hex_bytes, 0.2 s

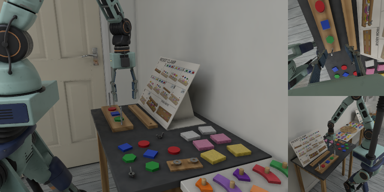R -90 246 921, 1 100 1, 94 -1 34, 70. Base. Camera 386, -1 26 96, 100 3 0

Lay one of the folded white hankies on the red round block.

65198E7F58017F27DF7DB800800800
